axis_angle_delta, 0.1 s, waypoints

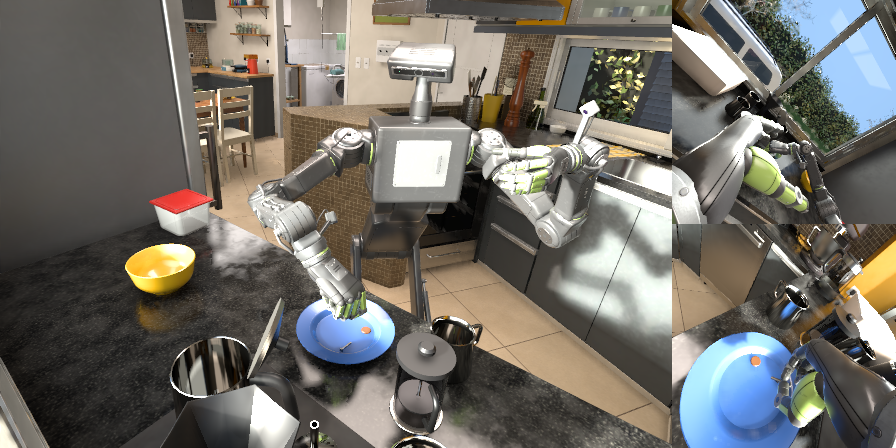R 570 -278 59, 0 0 -100, 58 81 0, 0, tips 18 37 106, 19 52 107, 7 44 65, -10 42 57, -21 41 52. L 457 48 356, -28 -96 -6, -96 27 5, 96, tips 15 12 123, 21 -106 124, 4 -106 125, -13 -107 122, -28 -104 102. Camera 1185 -361 584, -89 9 -45, 9 100 3

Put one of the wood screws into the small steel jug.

right position: 1.0 2.3 2.8; rotation: 0.00 0.72 -0.70 0.4; thumb: 0.0 0.3 -0.1; index: 0.1 -0.4 -0.2; middle: 0.0 0.0 0.2; ring: 0.0 0.0 0.0; little: 0.0 -0.1 0.0
left position: 0.0 0.1 0.0; rotation: -0.65 -0.75 -0.09 0.1
